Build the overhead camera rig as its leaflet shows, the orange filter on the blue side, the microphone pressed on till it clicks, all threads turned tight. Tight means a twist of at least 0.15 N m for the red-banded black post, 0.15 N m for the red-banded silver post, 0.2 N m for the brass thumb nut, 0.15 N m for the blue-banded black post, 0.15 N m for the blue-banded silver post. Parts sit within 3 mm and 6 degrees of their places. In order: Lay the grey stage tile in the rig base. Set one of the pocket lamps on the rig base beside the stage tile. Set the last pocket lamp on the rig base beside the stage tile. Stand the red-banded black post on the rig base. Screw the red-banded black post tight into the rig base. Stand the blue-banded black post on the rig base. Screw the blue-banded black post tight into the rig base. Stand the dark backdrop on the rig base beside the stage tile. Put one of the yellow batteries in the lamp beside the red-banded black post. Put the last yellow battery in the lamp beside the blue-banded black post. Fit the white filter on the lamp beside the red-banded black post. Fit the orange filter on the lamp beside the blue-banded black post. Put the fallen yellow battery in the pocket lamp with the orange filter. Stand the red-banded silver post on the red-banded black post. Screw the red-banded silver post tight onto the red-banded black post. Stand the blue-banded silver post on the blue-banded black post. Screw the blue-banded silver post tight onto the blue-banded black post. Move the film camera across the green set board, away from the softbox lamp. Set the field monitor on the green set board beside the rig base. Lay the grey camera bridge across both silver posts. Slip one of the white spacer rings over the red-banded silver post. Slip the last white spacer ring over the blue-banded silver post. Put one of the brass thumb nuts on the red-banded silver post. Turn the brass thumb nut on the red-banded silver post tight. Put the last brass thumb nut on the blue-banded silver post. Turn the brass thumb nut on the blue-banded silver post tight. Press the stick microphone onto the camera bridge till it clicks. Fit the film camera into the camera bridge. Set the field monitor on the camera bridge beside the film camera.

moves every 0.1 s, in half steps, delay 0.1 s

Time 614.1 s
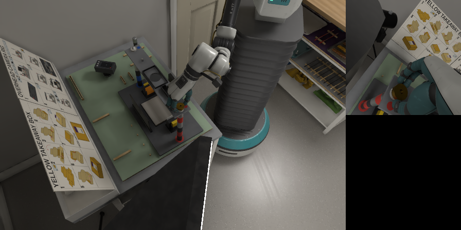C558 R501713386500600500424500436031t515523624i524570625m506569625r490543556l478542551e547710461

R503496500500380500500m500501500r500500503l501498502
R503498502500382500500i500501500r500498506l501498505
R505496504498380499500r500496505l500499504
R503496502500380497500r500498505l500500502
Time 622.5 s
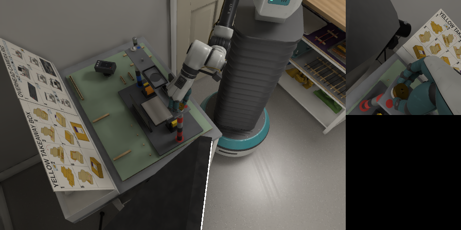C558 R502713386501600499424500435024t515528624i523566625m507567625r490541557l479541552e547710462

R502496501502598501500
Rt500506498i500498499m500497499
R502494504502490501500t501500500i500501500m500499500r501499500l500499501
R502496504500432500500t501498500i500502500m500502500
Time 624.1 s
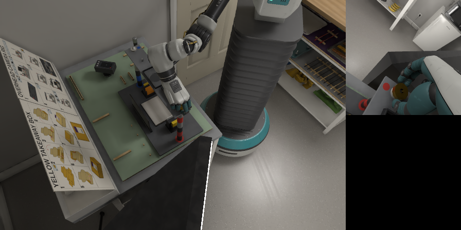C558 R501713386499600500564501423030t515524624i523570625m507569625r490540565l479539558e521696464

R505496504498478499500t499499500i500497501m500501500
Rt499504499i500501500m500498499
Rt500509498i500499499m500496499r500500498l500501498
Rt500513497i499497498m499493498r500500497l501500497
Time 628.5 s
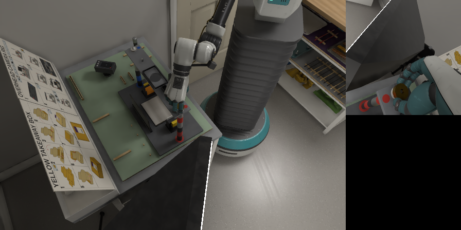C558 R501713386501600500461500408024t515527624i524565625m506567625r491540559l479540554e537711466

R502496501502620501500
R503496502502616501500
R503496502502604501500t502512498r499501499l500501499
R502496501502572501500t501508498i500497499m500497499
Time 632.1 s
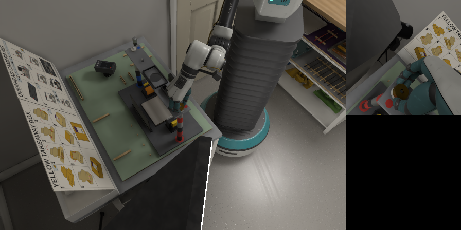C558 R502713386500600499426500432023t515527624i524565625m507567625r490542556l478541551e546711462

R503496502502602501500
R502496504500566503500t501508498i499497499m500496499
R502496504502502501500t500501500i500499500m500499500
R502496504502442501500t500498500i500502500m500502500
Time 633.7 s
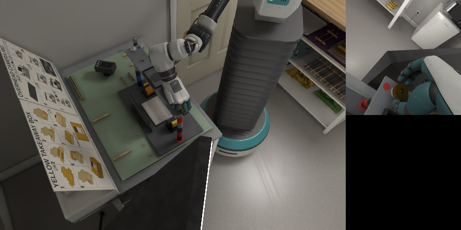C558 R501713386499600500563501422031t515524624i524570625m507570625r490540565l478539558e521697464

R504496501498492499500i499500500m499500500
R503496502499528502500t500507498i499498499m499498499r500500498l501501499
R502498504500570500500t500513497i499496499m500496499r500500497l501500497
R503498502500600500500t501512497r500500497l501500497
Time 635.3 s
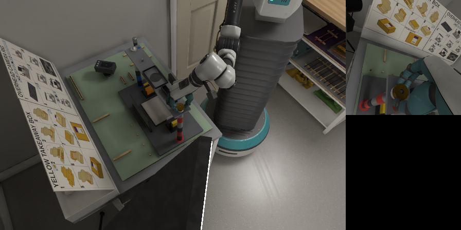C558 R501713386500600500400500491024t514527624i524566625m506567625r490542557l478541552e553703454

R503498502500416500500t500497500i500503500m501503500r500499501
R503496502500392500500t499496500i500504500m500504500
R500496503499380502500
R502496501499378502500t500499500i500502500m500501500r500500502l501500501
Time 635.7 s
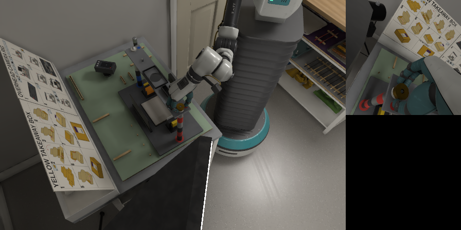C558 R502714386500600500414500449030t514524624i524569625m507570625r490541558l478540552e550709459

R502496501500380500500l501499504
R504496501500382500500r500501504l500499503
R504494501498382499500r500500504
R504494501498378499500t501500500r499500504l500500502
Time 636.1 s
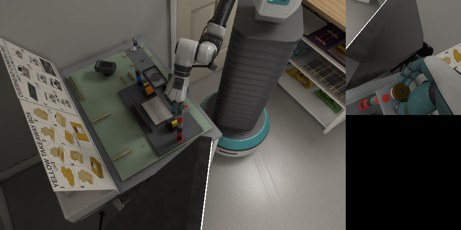C558 R501714386499600501478501402033t514523624i524570625m507571625r491541560l479539555e534710467

R503494502500380497500
R503494502500382497500t500503500i500498500m500498500r500500503l501500504
R503494502500404497500t500505500i500495500m500495500
R503492502497432498500t500505500
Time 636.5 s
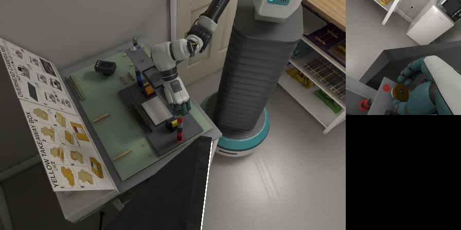C558 R501714386499600501556501417032t515523624i524570625m507570625r490541565l479539558e522699465

R503494502498464499500i499500500m500499500
Rt500508498i499499499m499499499r500500498l500500498
Rt500511497i499497499m499497498r500500497
Rt499508498m500497499l501500497
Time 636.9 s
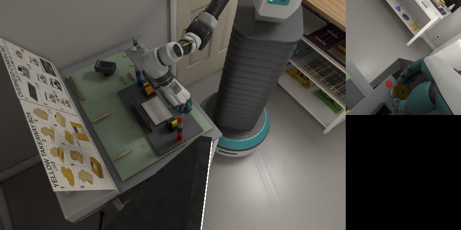C558 R501713386501600500580500440026t516526625i523568625m506567625r490541566l479539559e521691460

Rt499508498i500496499m500495499r500500497
Rr500500497l501500497
Rr500500497
R504494501r500500497l500500498
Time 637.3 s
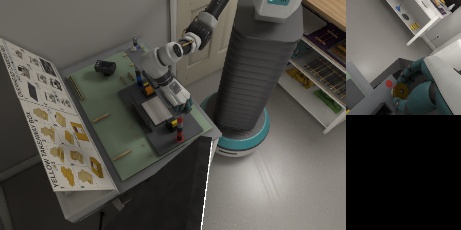C558 R501713386501600500579500439025t516527624i524567625m506567625r490541562l480539556e521691460

Rt499509498m500496499r500500497l500500498
hold
Rt499511497i499496499m500496498r499501498l500501498
Rt499512497m500495498
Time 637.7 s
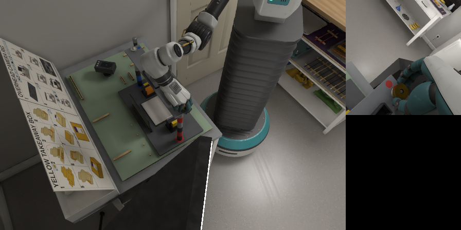C558 R501713386501600500579500439024t515527624i523566625m506567625r490541558l479540552e521691460

Rt499513497i499495499
R504494501499504502500r500501499l500501499
R504494501500518500500
R503496500500540500500r500501499l500501499
R503496500500574500500
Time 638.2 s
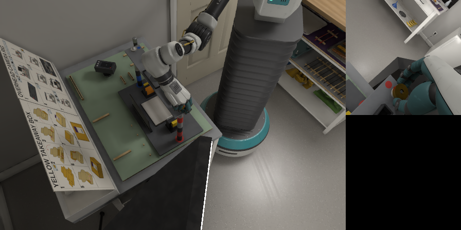C558 R502713386501600500575500433024t514527624i523566625m506567625r490542557l478541551e521692461

R503496500499602502500
R503496500500616500500
R503496500500620500500
R503496500500622500500
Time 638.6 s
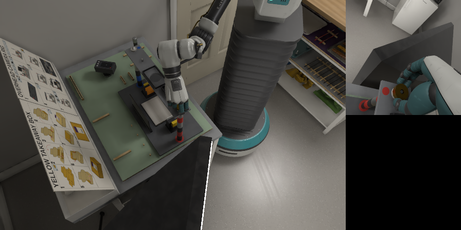C558 R502713386501600500516500401024t514527624i523565625m506567625r490542556l478541551e525705469

R503496500499620502500t502514496i500497499r500501499
R502496501500620503500
R502496501502622501500
R502496501502622501500
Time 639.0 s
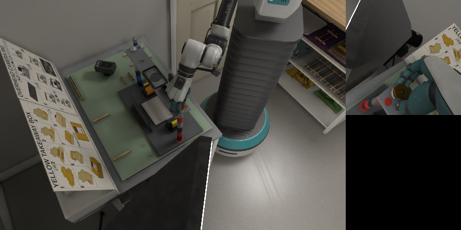C558 R502713386500600500439500421024t513527624i524566625m506567625r490543556l478541551e541711465

R502496501502622501500
R503494502500608503500
R503494502500584503500t502509498
R503494502500522503500t501503500i500499500m500498500
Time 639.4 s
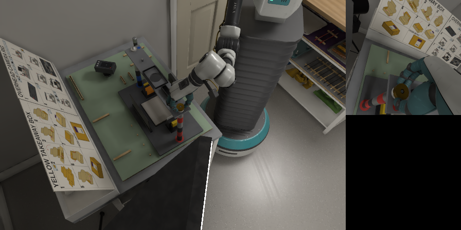C558 R502713386500600500401500485024t514528624i524566625m506568625r490543556l478541551e553705455

R500494503502460501500t500499500i500501500m500501500
R502496504500412500500t500497500i500503500m500503500
R502496504500392500500i500503500
R502498504500382500500i500501500
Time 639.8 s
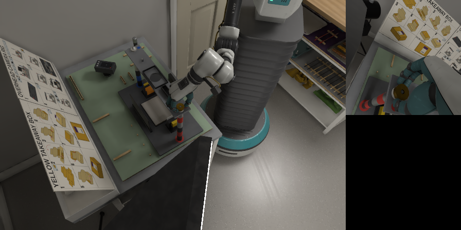C558 R502713386500600500410500456029t514525624i524568625m506570625r490543556l478541551e552707457

R500498503500380500500
R502498501500380500500t500498500i500501500r500499502l501498502
R502496501500382500500t501499500r500498506l501498505
R503496502498380499500t501499500
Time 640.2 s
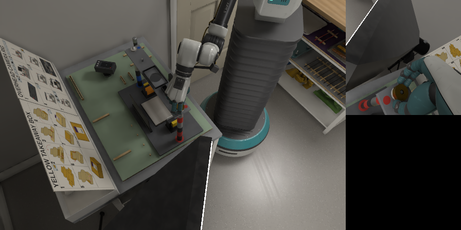C558 R502713386499600500471500404032t514523624i524569625m506571625r490542557l479540552e538711466

R503496502500380497500l500500503
R502496504500380497500r500500502l500500502
R503494502500386497500t500504500i500498501m500496500r500499505l500500504
R503496502498408499500t500506500i500497501m500495500
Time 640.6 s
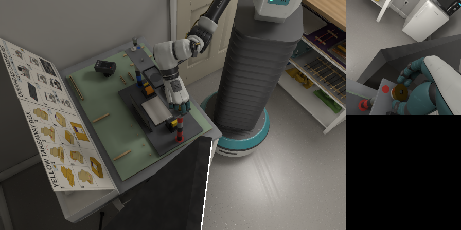C558 R501713386499600500550500414033t515522624i524570625m506571625r490541562l479539557e523702467

R503496502498438499500i500496500m500495500
R503496502498478499500t500503499i500500499m500500499
R503496502500516500500t500508498i499498499m500499499r500501498l500500498
R502498504502558501500t500513497i499496499m500496498r500500497l501500497
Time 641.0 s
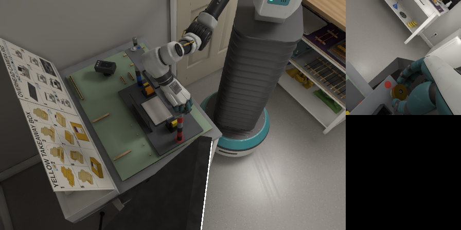C558 R502713386500600500576499435027t516525625i524567625m506567625r490540566l478539560e521692461

R503496502500592500500r500500497
R504496501500612500500t502512497i499494499m500494498r500500497l501501497
R504496501500618500500t503512497i499493498r500500497
R506496499500620500500r500500497l500500498
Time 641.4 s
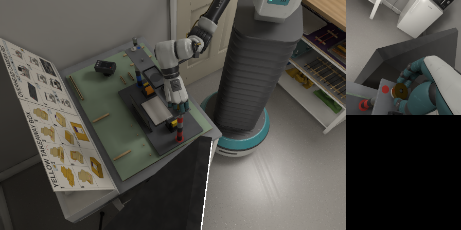C558 R501713386500600500524500403024t513527624i524566625m507566624r490540562l479540556e523704468

R506496499500618500500r500500497l500500498
R504496501500620500500t504512497i499494499l500500498
R504496501502620501500r500501497l500501498
R504496501502622501500
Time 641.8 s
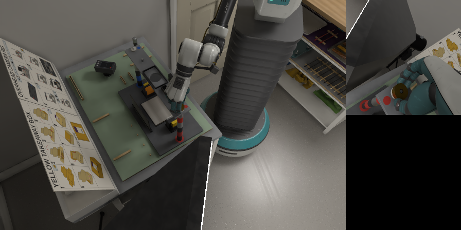C558 R501713386501600499445500416023t513527624i524566625m507565624r490540559l479540553e539712466

R506496499503620502500
R503496500503612502500t506513497r499501499l500501499
R503496500503596502500t507512498m499495499
R504494501502548501500t504505499i500498499m500497499
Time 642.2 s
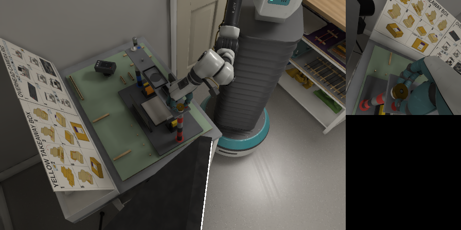C558 R501714386500600500402500480023t511527624i524565625m507565624r490541557l478541552e552706456

R503496500502484501500t501500500i500501500m500501500r501499500l500499501
R503496500500428500500t502497500i500503500m500502500
R504496501500396500500t502496500i500504500m500504500
R503496502500382500500
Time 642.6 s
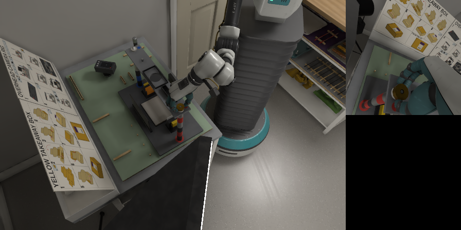C558 R501713386500600500407500463028t511525624i524568625m506568625r491541557l478541552e552706456

R503496502499380502500
R502496501499380502500t501500500r500499502l501499502
R503496502500382500500
R503496502500382500500t502500500r499501505l501498503
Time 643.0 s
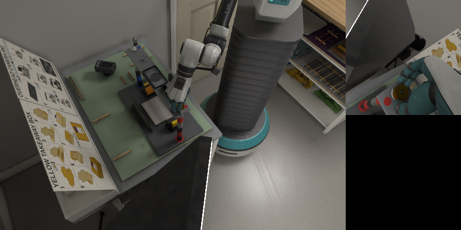C558 R502714386499600500463500407032t512523624i524570625m507570625r491540558l479540553e540712465

R503494502500382497500m500501500r499500504l501498503
R502496501500380497500i500501500r500499503l500500502
R502494501500382497500t501500500r500500502l500500502
R503494502498396499500t501504500i500496500m500496500r500501504l500501503
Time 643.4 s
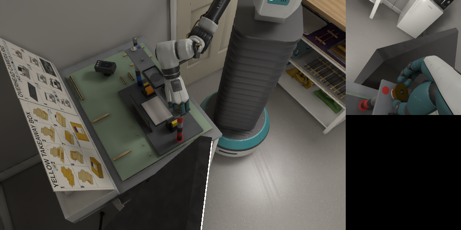C558 R502714386500600500543500410033t514523624i524571625m507571625r490539563l479539557e524704468

R503494502498424499500i500496500
R503496502500456500500t500499500i500496500m500496500r500500502
R503496502500480500500t499502500i500501500m500501500
Rt500507499i499499500m500500499r500500498l500500499
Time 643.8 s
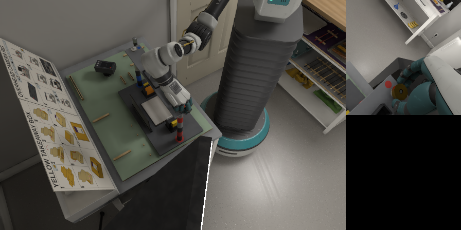C558 R502713386500600500579500439029t516523624i524567625m506567625r490540566l479539559e521692461

Rt500512497i499497499m500497499r500500497l500500497
Rt501513497i499496499r500500497l501500497
Rt501514497i499495499m499496499r500500497
Rt502523493i499490497m499491497r500500497l501501498
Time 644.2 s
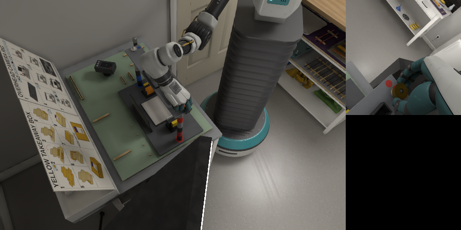C558 R501714386500600500580500440025t516526624i523566625m507566624r490540563l479539557e521691460

R504496501500502500500t503530489i499486496m499487495r500500497l500500498
R504496501500514500500t503530488r500500497l500500498
R504494501500528500500t503533487i498484495m500486494r500500497l500500498
R506496502500538500500l500501498
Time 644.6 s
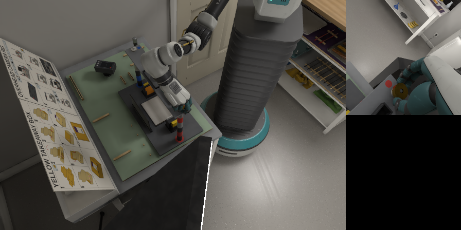C558 R501714386500600500576500435023t515527624i524565625m506565624r491540559l479540554e521691461

R504496501500542500500r499501498l500501498
R503496500500542500500t506533487i497487496
R503496500500542500500
R503496500499542502500t510533487m499485494r500501499l500501499
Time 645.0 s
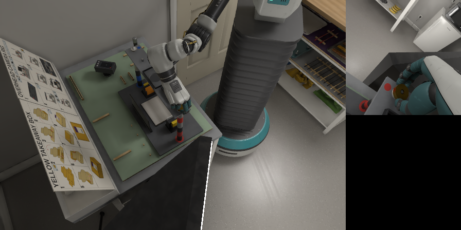C558 R502714386501600500556500417022t511527624i524563625m507566624r490541557l479541552e521698465

R501496498499542502500
R500496500500534500500
R500496500500524500500t511533487r500502499
R500496500500518500500
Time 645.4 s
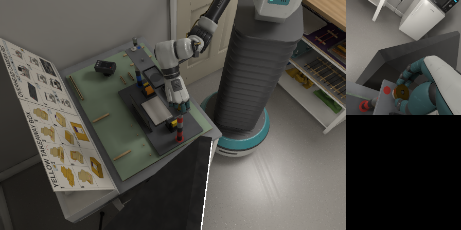C558 R502713386501600500535500406022t511528624i523562625m507566624r490542556l478542551e523704468

R498496499500516500500
R498496499500516500500
R500496500499516502500t512533486m498484493
R500496500499516502500
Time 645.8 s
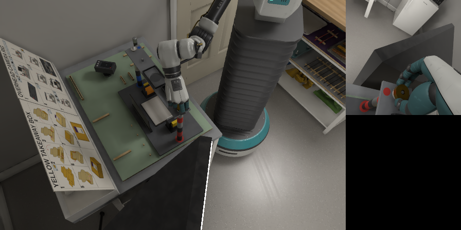C558 R502713386501600500526500404021t511528624i523562625m507566624r490543556l478542551e524705469

R498496499499516502500
R498496499500516500500
R498496499502518501500
R498496499502518501500
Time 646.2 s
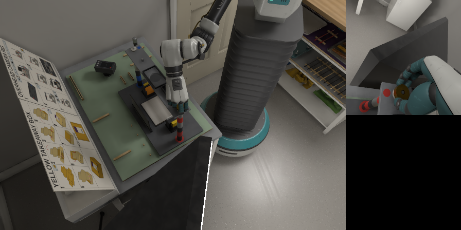C558 R502713386501600499518499402021t513528624i523562625m506566625r490543556l478542551e525707469

R498496499499518502500
R497496500499516502500t512533487m499483493
R497496500500516500500
R497496500500518500500
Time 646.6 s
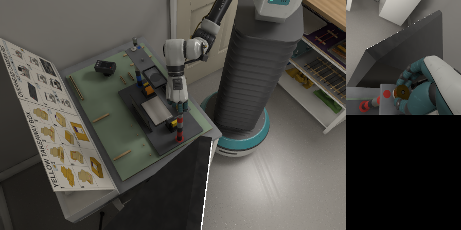C558 R502713386500600499509499400021t514528624i523562624m506566625r490543556l478542551e527708469

R502498501500498500500
hold
hold
hold
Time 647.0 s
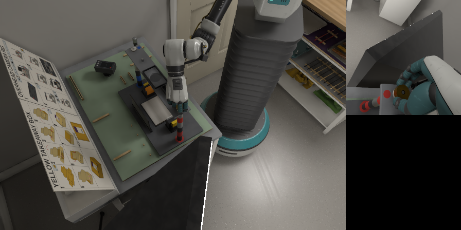C558 R502714386501600499510499400021t515528624i523562625m505566625r490543556l478542551e527708470

hold
Rt507525491i499492497m500487495
Rt502509498i500497499m500495498
Rt500499500i500501500m500501500
Rt500497500i500503500m500503500
Rt501496500i499505500m500505500
Rt501493499i500510500m500508500r500498504l500499504
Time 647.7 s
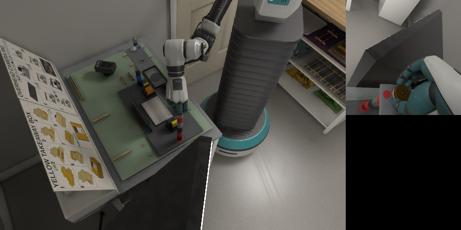C558 R502714386501600500509500400027t515525624i523565625m506569625r490543556l478542551e527708469

Rt500494500m500504501l500499503
Rt499497500r500498506l501498506
Rm501499500l500499503
Rt500501501i500500501r500500504l500500503
